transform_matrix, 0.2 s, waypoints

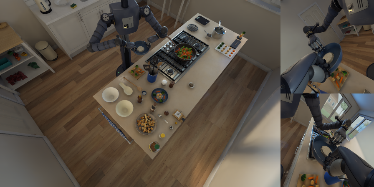R 398 -58 1243, -1 24 -97, 0 97 24, 0, tips 15 40 124, 22 54 126, 3 55 126, -13 58 121, -27 50 109. L 402 134 1244, -2 -25 -97, 6 97 -25, 0, tips 15 -41 124, 22 -54 126, 4 -55 126, -13 -58 121, -28 -50 109. Base. Camera 1322 -398 2210, -38 19 -91, 39 92 3
right matrix: -1.000 -0.002 -0.006 0.398 -0.004 0.971 0.241 -0.058 0.005 0.241 -0.971 1.243; gripper: 0.000; thumb: 0.015 0.040 0.124; index: 0.022 0.054 0.126; middle: 0.003 0.055 0.126; ring: -0.013 0.058 0.121; little: -0.027 0.050 0.109
left matrix: -0.998 0.061 -0.015 0.402 0.063 0.967 -0.247 0.134 0.000 -0.248 -0.969 1.244; gripper: 0.000; thumb: 0.015 -0.041 0.124; index: 0.022 -0.054 0.126; middle: 0.004 -0.055 0.126; ring: -0.013 -0.058 0.121; little: -0.028 -0.050 0.109
base: 0.000 0.000 0.000

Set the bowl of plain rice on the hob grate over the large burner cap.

right matrix: -1.000 -0.019 -0.003 0.404 -0.020 0.970 0.244 0.017 -0.002 0.244 -0.970 1.184; thumb: 0.017 0.062 0.114; index: 0.020 0.040 0.120; middle: 0.004 0.049 0.123; ring: -0.013 0.056 0.120
left matrix: -0.999 0.042 -0.013 0.419 0.043 0.969 -0.244 0.210 0.002 -0.244 -0.970 1.184; thumb: 0.015 -0.063 0.114; index: 0.020 -0.039 0.120; middle: 0.004 -0.049 0.123; ring: -0.012 -0.054 0.121
